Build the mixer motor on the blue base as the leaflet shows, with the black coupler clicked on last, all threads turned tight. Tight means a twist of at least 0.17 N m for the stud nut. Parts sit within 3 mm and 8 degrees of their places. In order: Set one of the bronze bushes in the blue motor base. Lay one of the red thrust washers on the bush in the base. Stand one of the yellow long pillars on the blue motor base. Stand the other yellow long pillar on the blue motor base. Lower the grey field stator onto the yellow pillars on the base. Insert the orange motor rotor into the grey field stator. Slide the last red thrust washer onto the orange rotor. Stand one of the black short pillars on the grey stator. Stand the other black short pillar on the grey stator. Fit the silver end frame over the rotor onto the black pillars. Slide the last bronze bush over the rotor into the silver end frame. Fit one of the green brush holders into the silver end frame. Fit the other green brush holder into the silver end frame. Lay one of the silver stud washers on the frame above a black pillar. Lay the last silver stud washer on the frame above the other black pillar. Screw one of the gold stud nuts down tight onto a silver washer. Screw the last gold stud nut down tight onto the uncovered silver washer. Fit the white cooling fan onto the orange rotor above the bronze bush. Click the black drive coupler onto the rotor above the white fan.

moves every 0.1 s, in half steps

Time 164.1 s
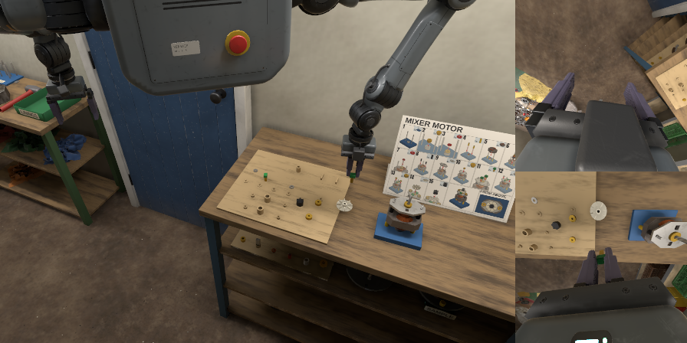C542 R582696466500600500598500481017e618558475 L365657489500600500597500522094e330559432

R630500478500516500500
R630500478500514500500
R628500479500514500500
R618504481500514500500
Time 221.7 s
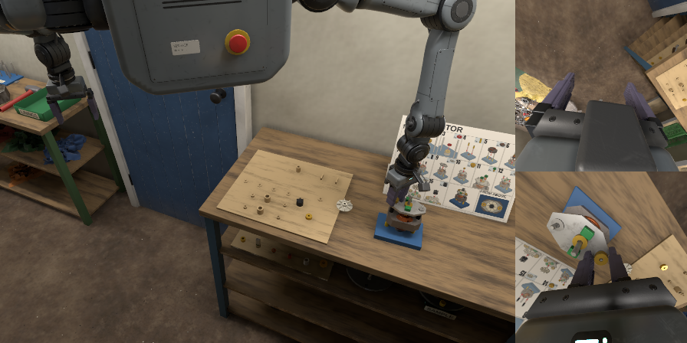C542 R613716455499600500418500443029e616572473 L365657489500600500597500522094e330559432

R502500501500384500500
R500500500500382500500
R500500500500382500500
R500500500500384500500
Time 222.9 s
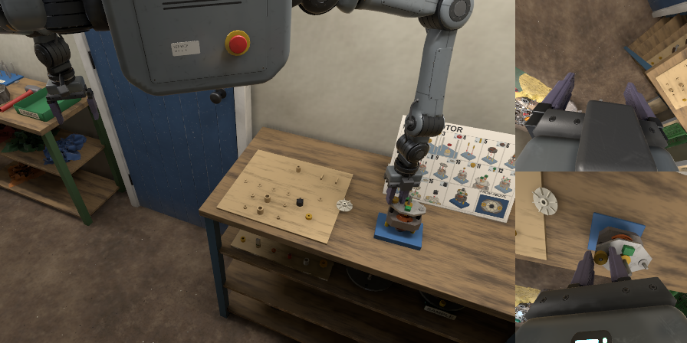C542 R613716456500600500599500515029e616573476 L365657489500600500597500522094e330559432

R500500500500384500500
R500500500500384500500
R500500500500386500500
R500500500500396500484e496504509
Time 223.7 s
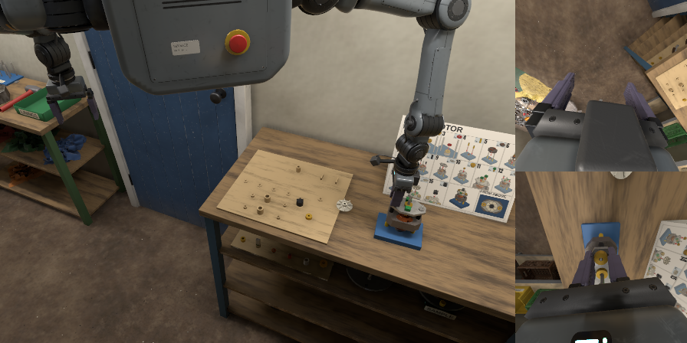C542 R613716456500600500522500598022e615573477 L365657489500600500597500522094e330559432

hold
hold
R500500500500500500492
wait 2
R500500500500550500500
R500500500500600500500
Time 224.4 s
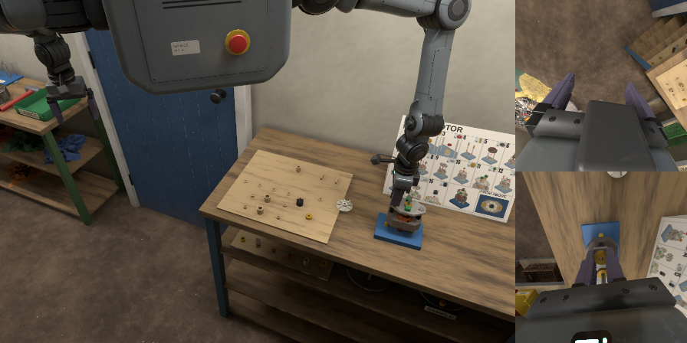C542 R613716456500600500537500593021e615573477 L365657489500600500597500522094e330559432

R500500500500614500500
R500500500500616500500
R500500500500616500500
R500500500500616500500
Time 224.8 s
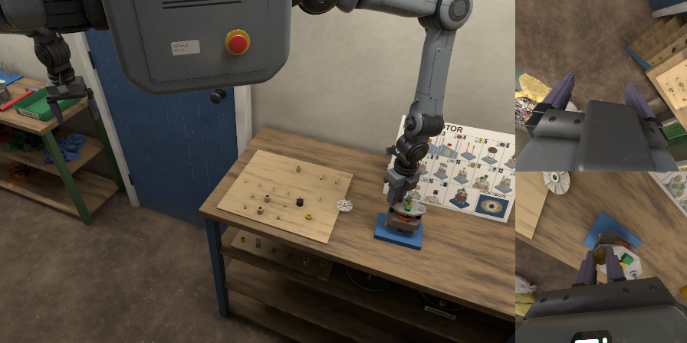C542 R613716456500600500595500530021e616573476 L365657489500600500597500522094e330559432

R500500500500616500500
R500500500500616500500
R500500500500616500500
R500500500500618500500
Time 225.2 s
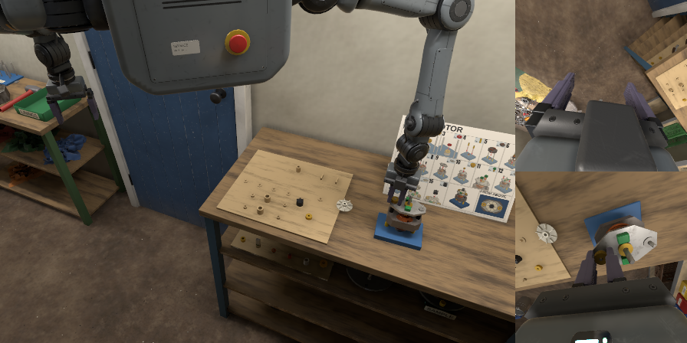C542 R613716456500600500583500444021e616573475 L365657489500600500597500522094e330559432

R500500500500616500500
R500500500500616500500
R502502501499616502500
R500502500499616502500e498502504
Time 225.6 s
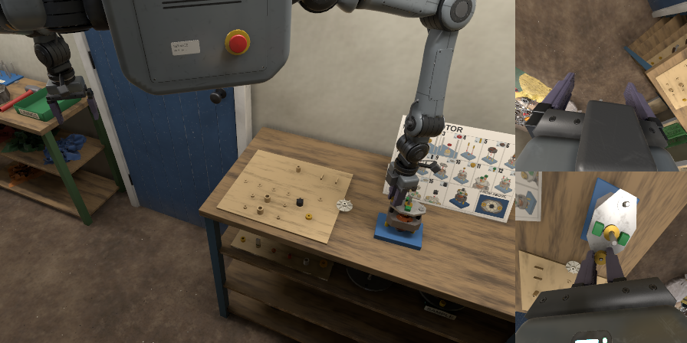C542 R613716456499600500508500400021e616572474 L365657489500600500597500522094e330559432

R502502501500616500500
R501502498498618499500
R501502498498618499500
R501502498500616500500
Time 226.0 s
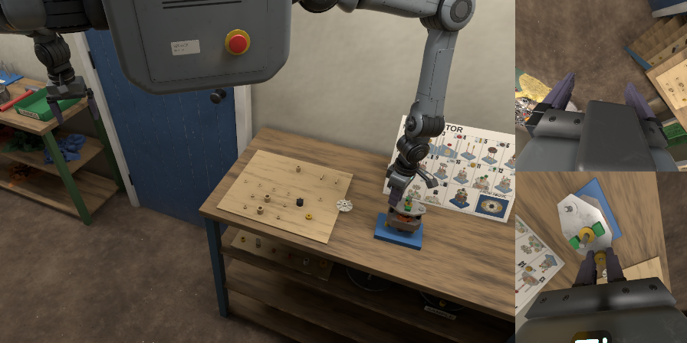C542 R613716456499600500427500432021e616573474 L365657489500600500597500522094e330559432

R501502498500616500500
R501502498498616499500
R501502498500616500500
R501502498500616500500
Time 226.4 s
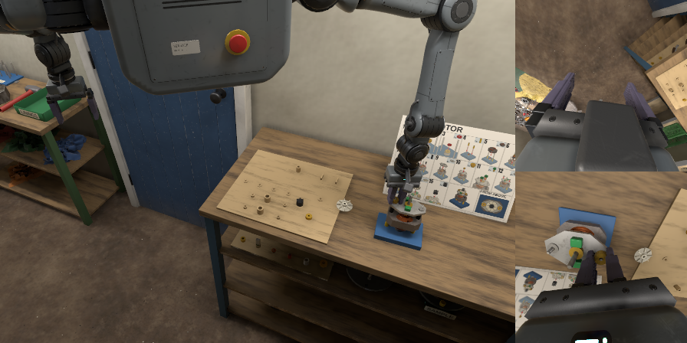C542 R613716456500600501401500514021e616572473 L365657489500600500597500522094e330559432

R501502498499616502500
R501502498499608502510
R501502498500566500509
R501502498500522500500
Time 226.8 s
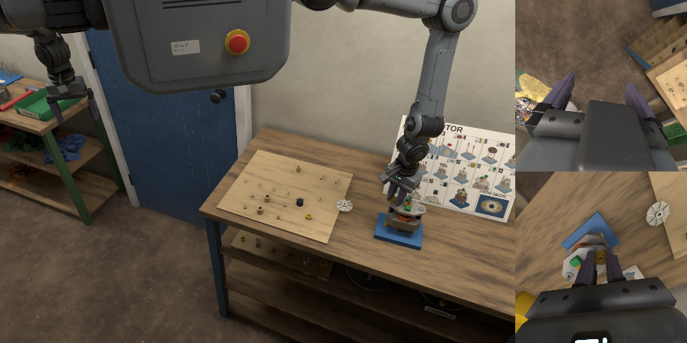C542 R613716456500600501436500576021e616572472 L365657489500600500597500522094e330559432

hold
hold
R500500500
hold
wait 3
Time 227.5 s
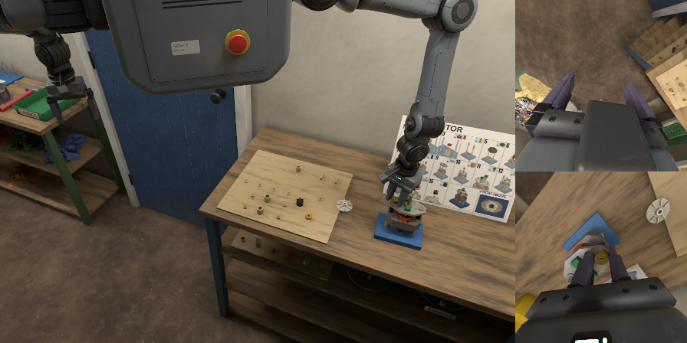C542 R613716456500600501437499577030e616572472 L365657489500600500597500522094e330559432

R500500500500450500500
R500500500500400500500
R500500500500386500500e498502510
R500500500500386500500
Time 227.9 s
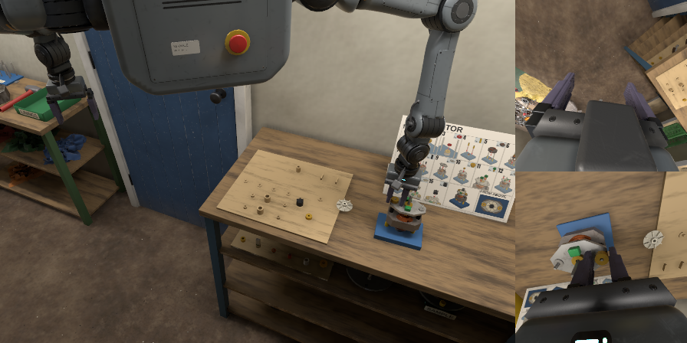C542 R613716455500600500404500528030e616573473 L365657489500600500597500522094e330559432

R499500502501384498500
R501500498501384498500
R500500500500384500500
R499500502500384500500
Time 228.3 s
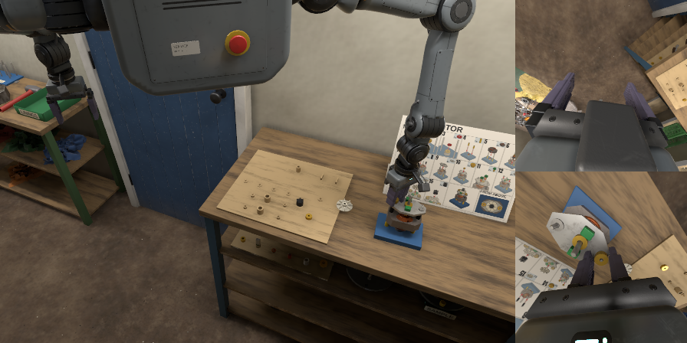C542 R613716456500600501418500443030e616573474 L365657489500600500597500522094e330559432

R500500500500384500500
R501500498500384500500
R500500500500384500500
R499500502500384500500
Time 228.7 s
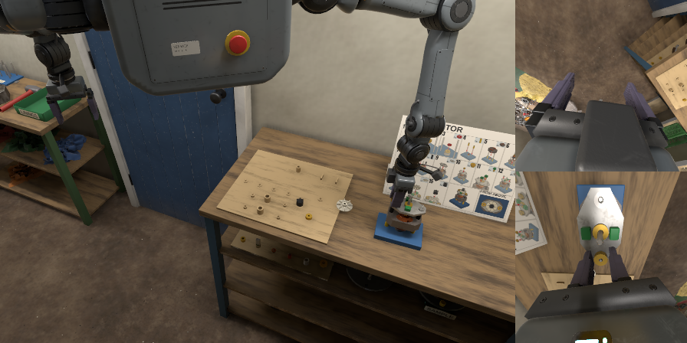C542 R613716456499600500493500400030e616573474 L365657489500600500597500522094e330559432

R500500500500384500500
R501500498500384500500
R500500500500384500500
R499500502500384500500e497504507
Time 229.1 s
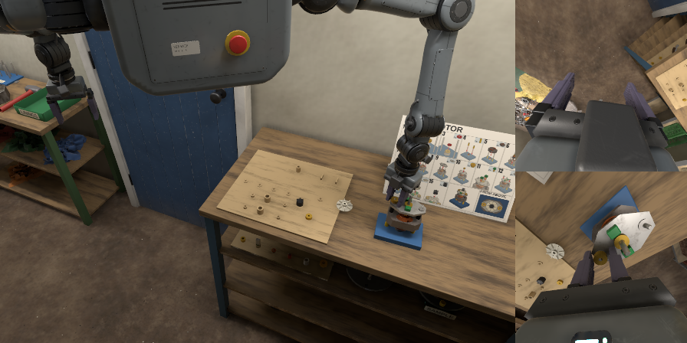C542 R613716456500600499574500432030e616573475 L365657489500600500597500522094e330559432

R500500500500384500500
R499500502502382501500
R501500498500384500500
R501500498500384500500
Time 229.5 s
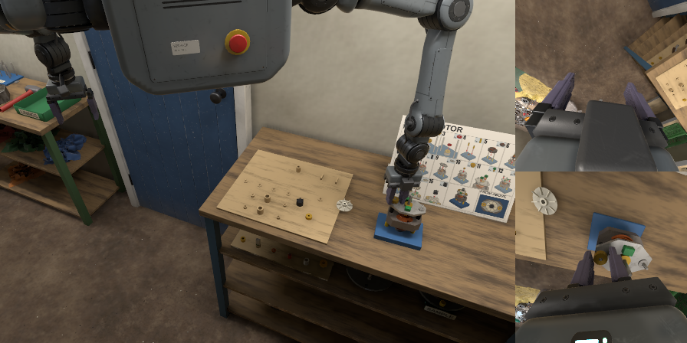C542 R613716455500600499599500515030e616573476 L365657489500600500597500522094e330559432

R499500502500384500500
R500500500500384500500
R500500500500386500500
R500500500500396500483
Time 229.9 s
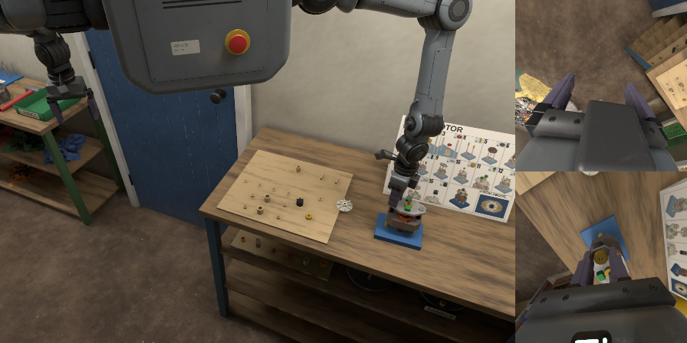C542 R613716456501600500550500587030e615573476 L365657489500600500597500522094e330559432

R500500500500434500500
R500500500500474500500
hold
hold
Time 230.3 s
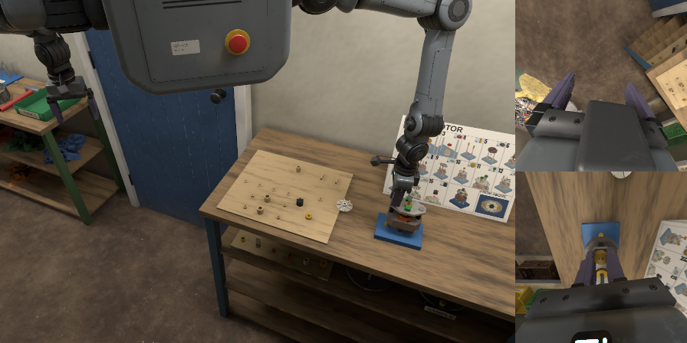C542 R613716456501600500522500598022e615573476 L365657489500600500597500522094e330559432

hold
hold
hold
R500500500500546500500e498504504
R500500500500592500500
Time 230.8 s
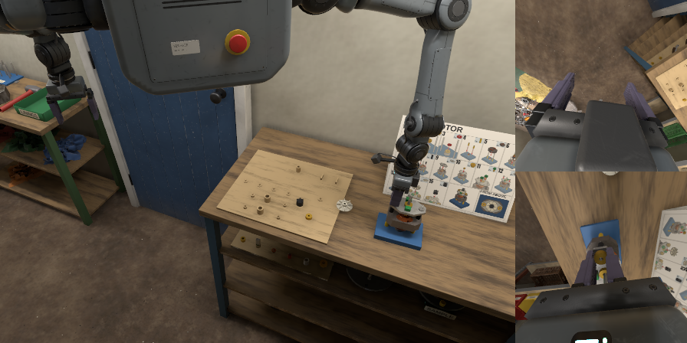C542 R613716456501600500545500589021e615573477 L365657489500600500597500522094e330559432

R500500500500606500500
R500500500500608500500
R500500500500608500500
R500500500500608500500
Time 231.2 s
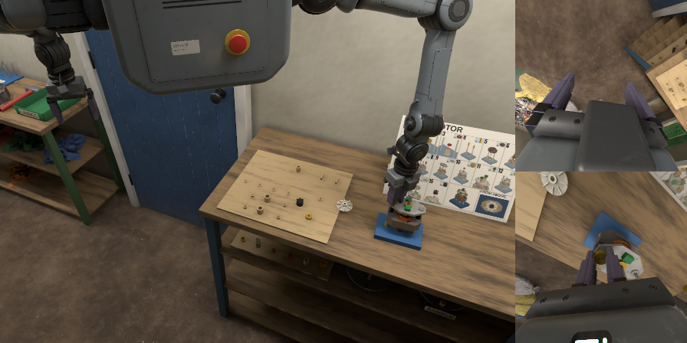C542 R613716455500600499596500527021e615573476 L365657489500600500597500522094e330559432

R500500500500608500500
R502500501500608500500
R502500501500608500500
R502500501500606500500
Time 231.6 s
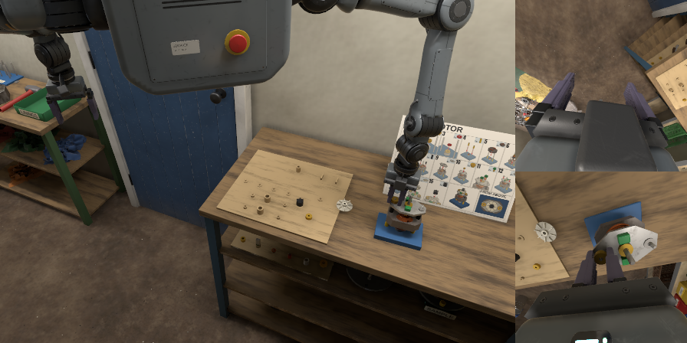C542 R613716455500600499585500447021e616573475 L365657489500600500597500522094e330559432

R502500501500608500500
R502500501500608500500
R502500501500606500500
R502500501500608500500e499504502
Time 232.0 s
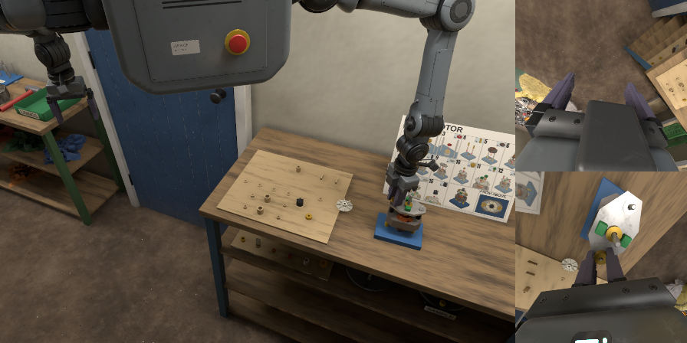C542 R613716456499600500519500402021e616573474 L365657489500600500597500522094e330559432

R502500501500608500500
R503500499500608500500
R503500499500608500500
R503500499500608500500
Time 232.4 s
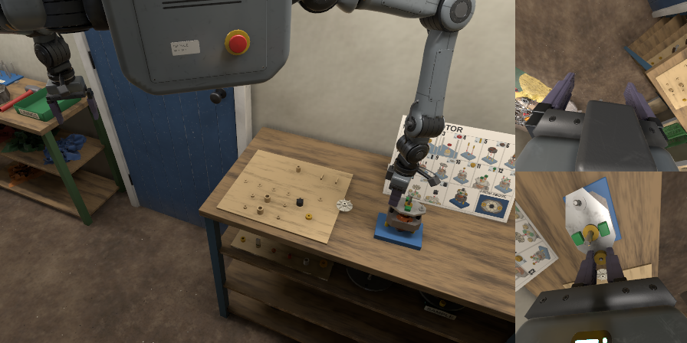C542 R613716456499600500440500420021e616573474 L365657489500600500597500522094e330559432

R503500499500608500500
R503500499500608500500
R503500499500608500500
R501500498500610500500
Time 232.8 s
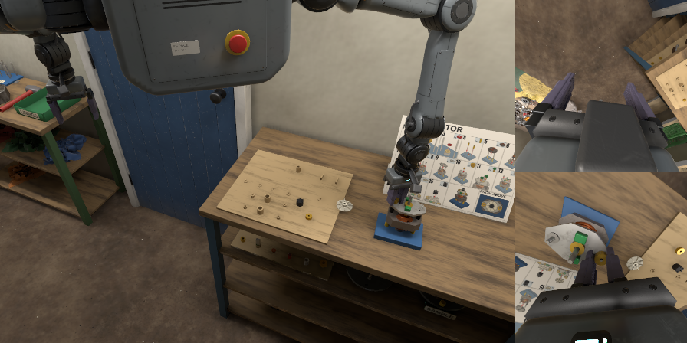C542 R613716455500600501401500489022e616573473 L365657489500600500597500522094e330559432

R500500500500610500500
R502500501500602500500
R502500501500562500500
R502500501500524500500
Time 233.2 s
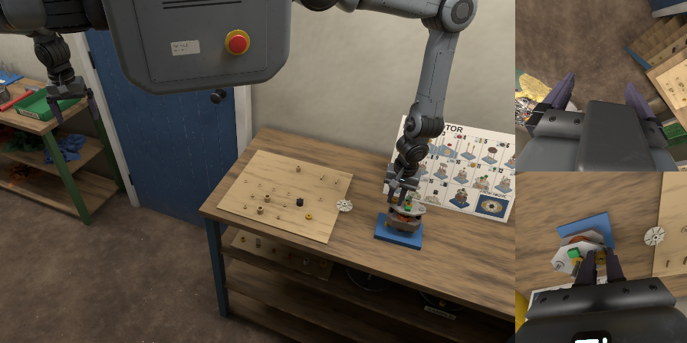C542 R613716456500600501411500545021e616573472 L365657489500600500597500522094e330559432

hold
hold
R501500498500524500500
R501500498500546500500
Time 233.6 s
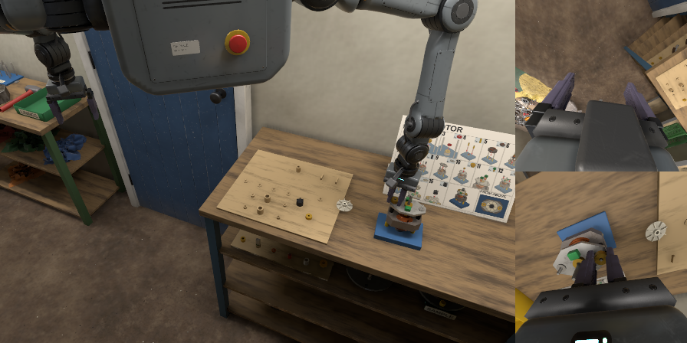C542 R613716456500600501417500556022e616573472 L365657489500600500597500522094e330559432

R501500498500554500500
R502500501500552500500e499498508
R502500501500532500500
hold
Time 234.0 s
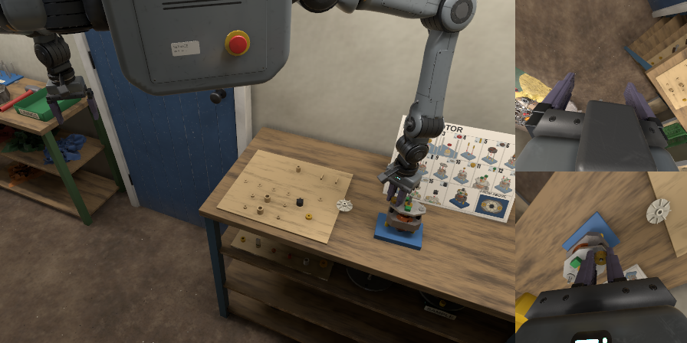C542 R613716456500600501437500577021e616573473 L365657489500600500597500522094e330559432

R503500499500502500500
hold
R501500498500500500510
R500500500500500500508
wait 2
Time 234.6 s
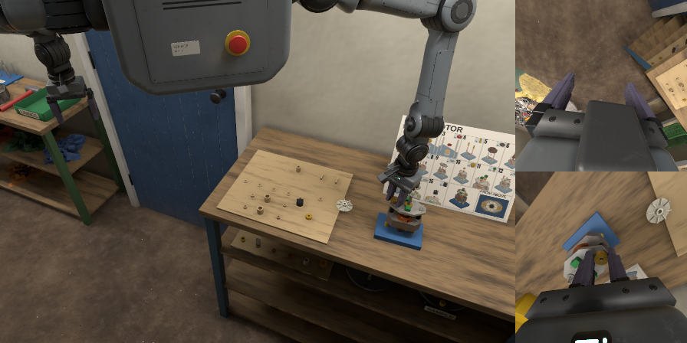C542 R613716456500600501437500578032e616573473 L365657489500600500597500522094e330559432

hold
R500500500
hold
hold
R500500500500454500500
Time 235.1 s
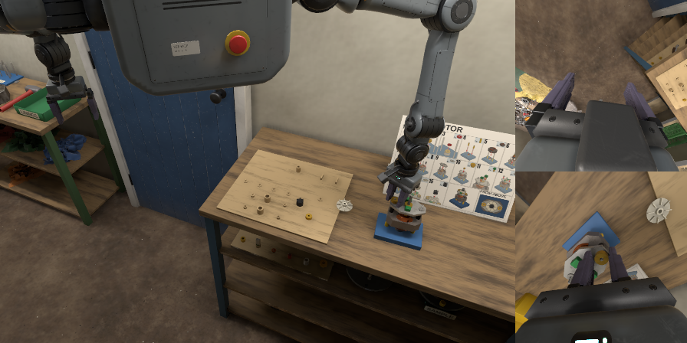C542 R613716455500600501433500574029e616573473 L365657489500600500597500522094e330559432

R500500500500410500500
R500500500500396500500
R500500500500394500500
R500500500500394500500
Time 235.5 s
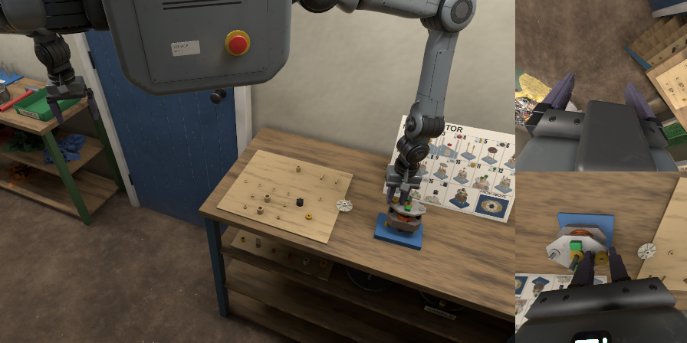C542 R613716455500600501400500504029e616573473 L365657489500600500597500522094e330559432

R500500500500396500500
R500500500500396500500
R500500500500394500500
R500500500500394500500
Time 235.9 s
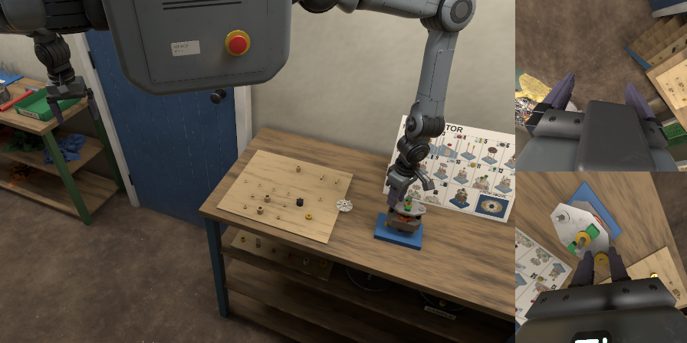C542 R613716455499600500428500430029e616573474 L365657489500600500597500522094e330559432

R500500500500394500500
R500500500500396500500
R500500500500406500484
R500500500500442500500
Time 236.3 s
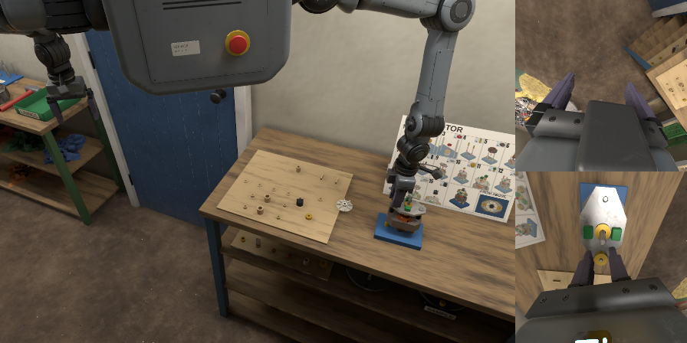C542 R613716456499600500493500400029e616573474 L365657489500600500597500522094e330559432

R500500500500478500500
R500500500500494500500
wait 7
R499500497
hold
hold
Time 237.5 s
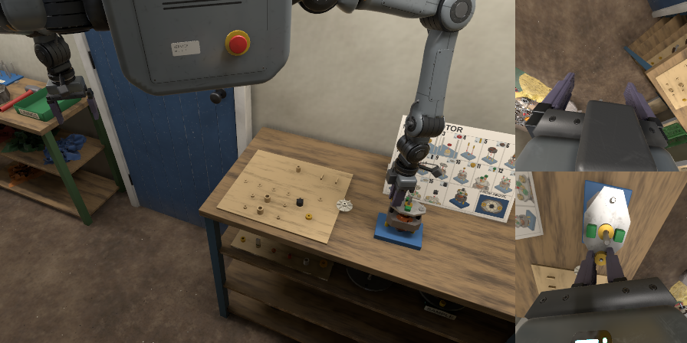C542 R613716456499600500498500400022e616573474 L365657489500600500597500522094e330559432

R499500497500546500500
R499500497500590500500
R501500498500604500500
R501500498500606500500
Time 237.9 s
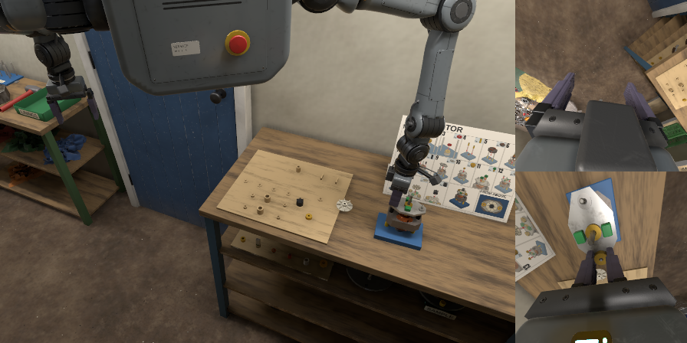C542 R613716456499600501448500415022e616573473 L365657489500600500597500522094e330559432

R499500497498610499500e498500504
R498500499499610502500
R498500499499608502500
R501500498500606500490
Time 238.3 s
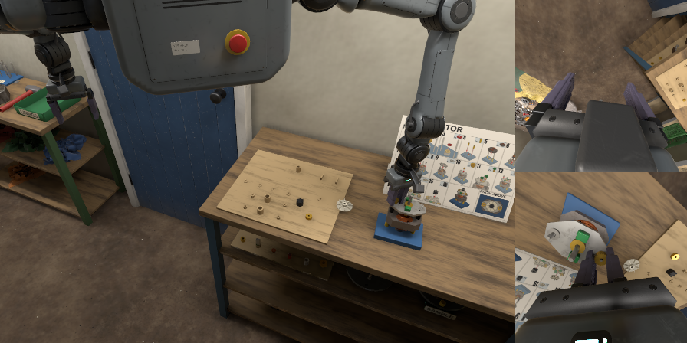C542 R613716455500600501402500480022e616573473 L365657489500600500597500522094e330559432

R500500500500608500500
R499500502500602500500
R501500503500562500500
R502500501500522500500
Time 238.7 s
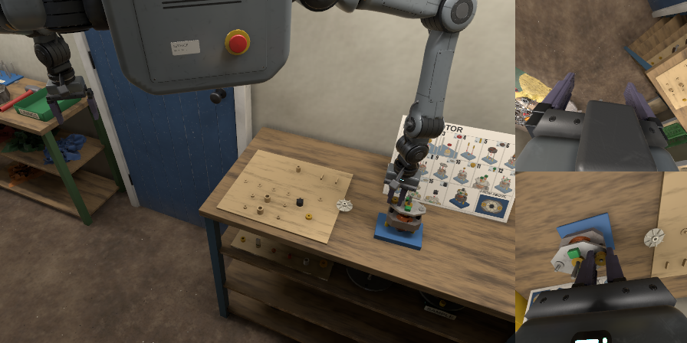C542 R613716455500600501410500544021e616573473 L365657489500600500597500522094e330559432

hold
hold
hold
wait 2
R502500501500524500500
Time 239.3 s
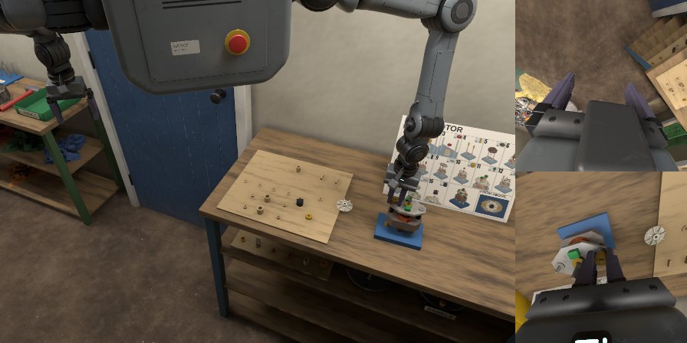C542 R613716455500600501411500546021e616573473 L365657489500600500597500522094e330559432

R502500501500546500500
R501500498500556500500
R501500498500552500500
R501500498500532500500
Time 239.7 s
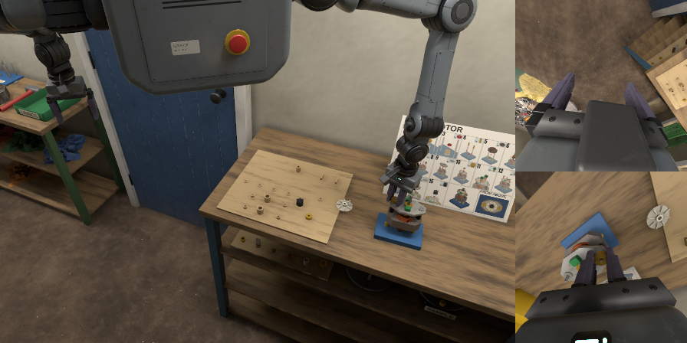C542 R613716456500600501433500574022e616573472 L365657489500600500597500522094e330559432

hold
hold
R501500498500502500510
R501500498500502500509
hold
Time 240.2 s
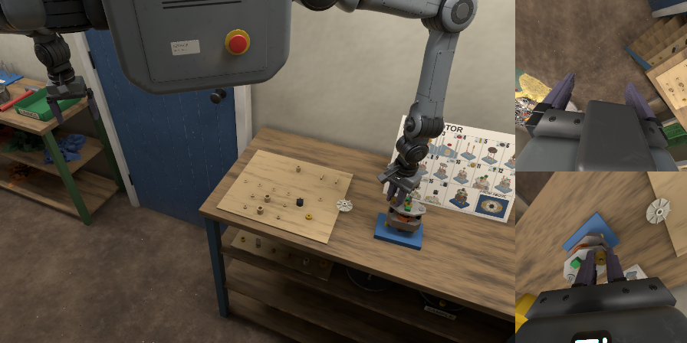C542 R613716456500600501437500578021e616573472 L365657489500600500597500522094e330559432

hold
hold
hold
R499500502
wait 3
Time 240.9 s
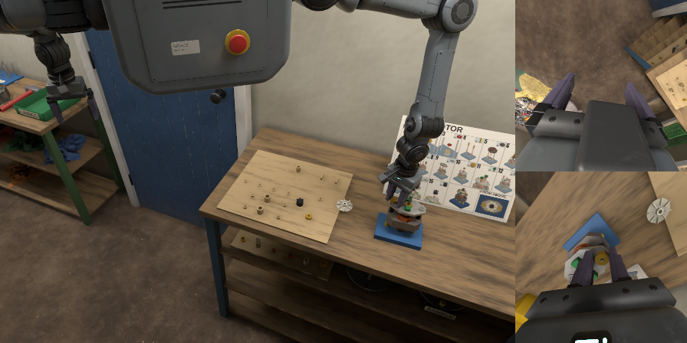C542 R613716455500600501437500578031e616573472 L365657489500600500597500522094e330559432

hold
R499500502
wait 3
R500484500
R500464500
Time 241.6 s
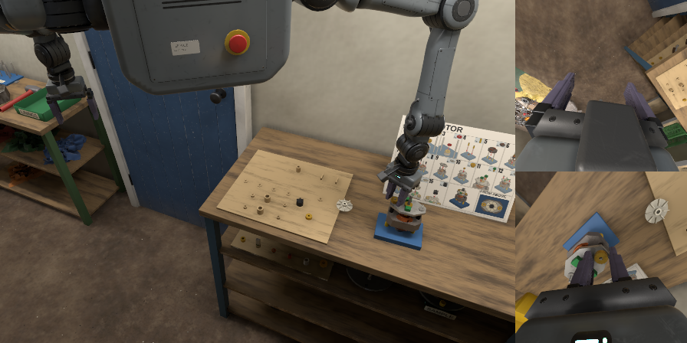C542 R613713456500600501437500578031e617571473 L365657489500600500597500522094e330559432

R502436501
R497416501500496500505
R483426504500480500500
R462452504500462500500
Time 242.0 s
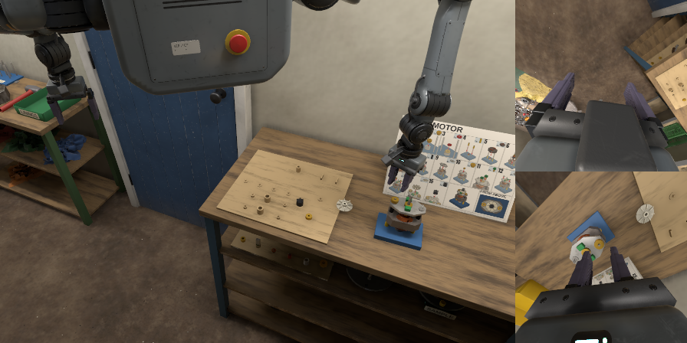C542 R610698456501600501429500571036e618556475 L365657489500600500597500522094e330559432

R439482507499442502500
R424504512499426502500
R416522515500416500500
R415532513501412498500
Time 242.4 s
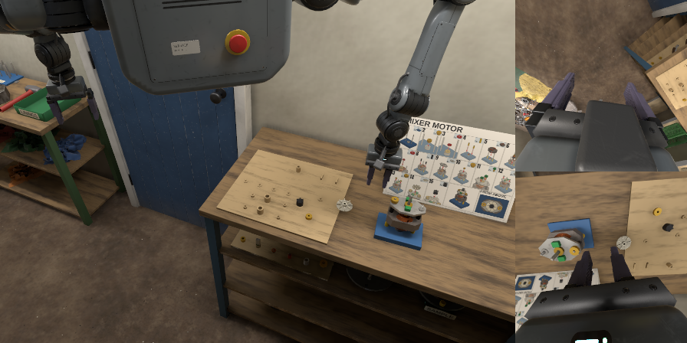C542 R594700459500600501402500520036e618558475 L365657489500600500597500522094e330559432

R417538513500414500500
R417544513498414499500
R417554513500412500500e483580504
R419560514500412500500
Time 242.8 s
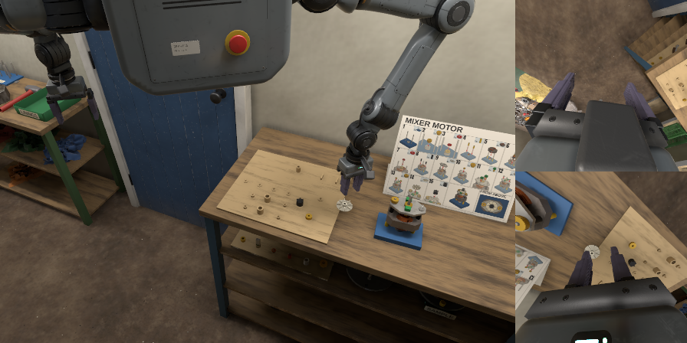C542 R575711462500600501411500454036e616573475 L365657489500600500597500522094e330559432

R420564515500412500500
R420568511500412500500
R420570511500414500500
R422570511500416500500
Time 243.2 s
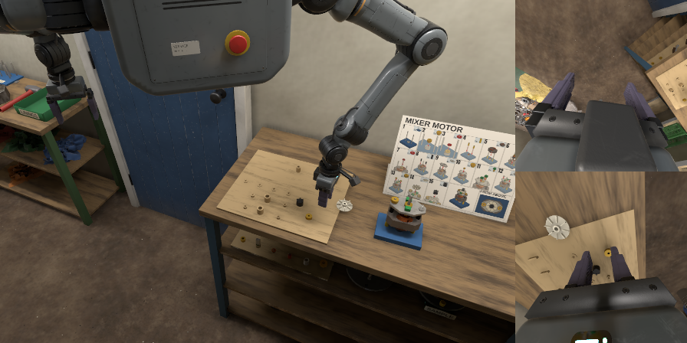C542 R557726465500600500459500409036e607593477 L365657489500600500597500522094e330559432

R435574512501428498500e440580521
R449574507500444500500
R472558506500466500500
R491538501
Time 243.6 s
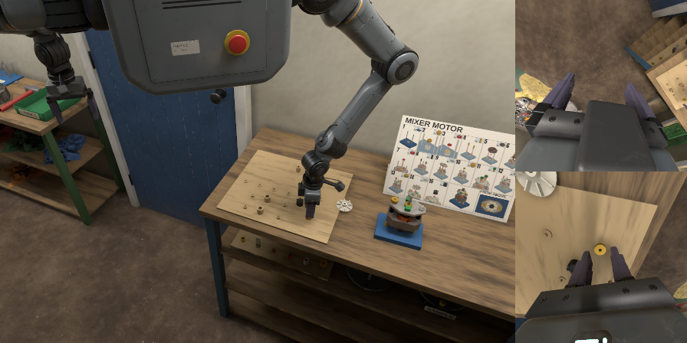C542 R548740466500600500494500400036e595608480 L365657489500600500597500522094e330559432

R500518500500498500500
hold
hold
R500500500
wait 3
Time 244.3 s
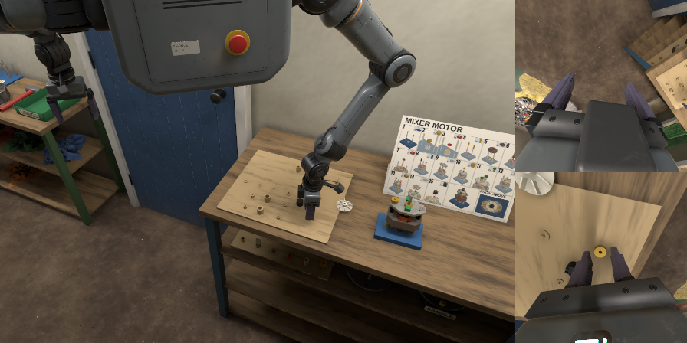C542 R548742467500600500494500400036e594610480 L365657489500600500597500522094e330559432

R502512501496500498500
R502522501495502496500
R498524504
R500520500500504500477
